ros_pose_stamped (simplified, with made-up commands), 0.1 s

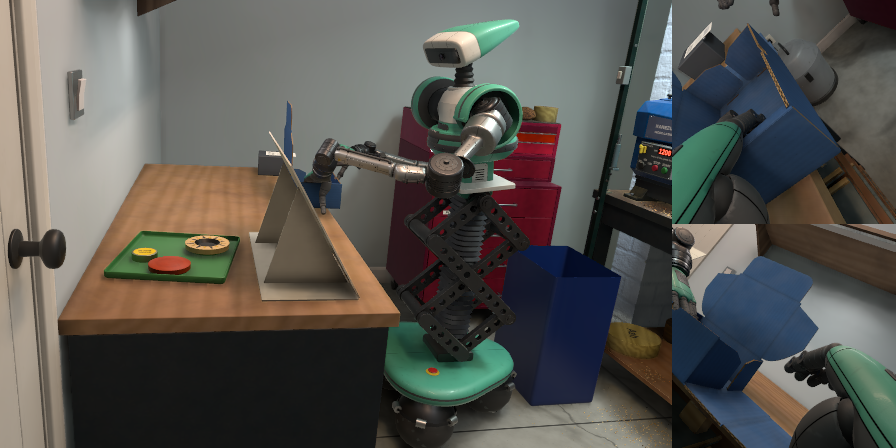R 413 -242 899, 63 44 -64, 53 35 77, 96, tips 15 -12 123, 21 106 124, 4 106 125, -12 107 122, -28 104 102. L 519 119 846, 5 -5 -100, 6 100 -5, 96, tips 15 34 109, 21 -127 110, 4 -127 111, -12 -128 108, -30 -123 86. Base. Camera 854 1798 1303, -22 -93 -28, -98 20 8
right_pose: {position: {x: 0.4135, y: -0.2424, z: 0.8987}, orientation: {x: 0.425, y: 0.799, z: 0.379, w: 0.195}}
right_gripper: {position: 0.0960}
right_thumb: {thumb_x: 0.0150, thumb_y: -0.0121, thumb_z: 0.1227}
right_index: {index_x: 0.0212, index_y: 0.1060, index_z: 0.1241}
right_middle: {middle_x: 0.0044, middle_y: 0.1063, middle_z: 0.1252}
right_ring: {ring_x: -0.0121, ring_y: 0.1068, ring_z: 0.1216}
right_little: {little_x: -0.0283, little_y: 0.1045, little_z: 0.1020}
left_pose: {position: {x: 0.5191, y: 0.1185, z: 0.8464}, orientation: {x: 0.029, y: 0.999, z: -0.026, w: 0.024}}
left_gripper: {position: 0.0960}
left_thumb: {thumb_x: 0.0149, thumb_y: 0.0336, thumb_z: 0.1088}
left_index: {index_x: 0.0210, index_y: -0.1270, index_z: 0.1098}
left_middle: {middle_x: 0.0036, middle_y: -0.1273, middle_z: 0.1107}
left_ring: {ring_x: -0.0123, ring_y: -0.1278, ring_z: 0.1075}
left_little: {little_x: -0.0300, little_y: -0.1229, little_z: 0.0861}
base: {forward: 0.0000, left: 0.0000, turn_left: 0.000}

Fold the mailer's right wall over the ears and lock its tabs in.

right_pose: {position: {x: 0.3928, y: -0.2445, z: 0.8690}, orientation: {x: 0.450, y: 0.753, z: 0.413, w: 0.245}}
right_thumb: {thumb_x: 0.0151, thumb_y: -0.0122, thumb_z: 0.1227}
right_index: {index_x: 0.0211, index_y: 0.1059, index_z: 0.1237}
right_ring: {ring_x: -0.0121, ring_y: 0.1066, ring_z: 0.1217}
right_little: {little_x: -0.0282, little_y: 0.1055, little_z: 0.1019}
left_pose: {position: {x: 0.5188, y: 0.1211, z: 0.8334}, orientation: {x: 0.029, y: 0.999, z: -0.018, w: 0.024}}
left_thumb: {thumb_x: 0.0146, thumb_y: 0.0339, thumb_z: 0.1082}
left_index: {index_x: 0.0209, index_y: -0.1270, index_z: 0.1097}
left_middle: {middle_x: 0.0037, middle_y: -0.1281, middle_z: 0.1104}
left_ring: {ring_x: -0.0122, ring_y: -0.1279, ring_z: 0.1074}
left_little: {little_x: -0.0297, little_y: -0.1231, little_z: 0.0862}
base: {forward: -0.0001, left: 0.0000, turn_left: 0.000}
